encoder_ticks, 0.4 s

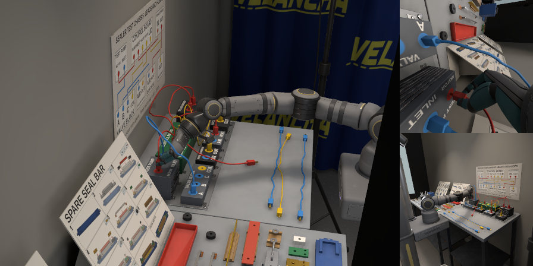R joints 23 89 92 56 -73 39 -80, 715 181 116, 71 0 -71, 0 100 0, 2, tips 12 28 104, 13 49 105, 5 38 53. Torso joints 575. Base. Camera 342 1654 969, 15 -88 -44, -98 -19 3
2304,3058,3099,2686,1218,2492,1134,2,12,28,104,13,49,105,5,38,53,575,0,0,2048

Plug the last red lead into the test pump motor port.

2298,3089,3117,2666,1200,2500,1113,0,16,61,87,20,16,85,5,38,52,575,0,0,2048
